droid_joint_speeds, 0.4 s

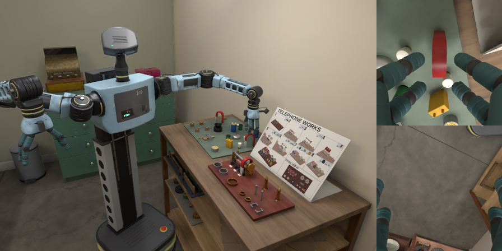R joints 61 125 -38 121 119 -103 -83, 250 -459 312, -1 1 -100, 0 100 1, 112, tips 19 -66 131, 19 66 131, -19 66 131, -19 -66 131. L joints 99 73 -107 72 -85 83 -45, 481 526 116, 0 0 -100, 73 -68 0, 30, tips 19 23 131, 19 -23 131, -19 -23 131, -19 23 131. Torso joints 692. Base. Camera 1103 -671 735, -62 67 -41, 74 68 -1

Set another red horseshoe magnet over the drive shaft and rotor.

[0.00, 0.00, 0.00, 0.00, 0.00, 0.00, 0.00, 0.00, 0.000, 0.000, 0.000, 0.000, 0.000, 0.000, 0.000, 0.000, 0.000, 0.000, 0.000, 0.000, -0.13, -0.02, -0.02, -0.02, 0.02, -0.15, 0.00, 0.73, 0.000, 0.000, 0.000, 0.000, 0.000, 0.000, 0.000, 0.000, 0.000, 0.000, 0.000, 0.000, 0.000, 0.000, 0.000, 0.000]
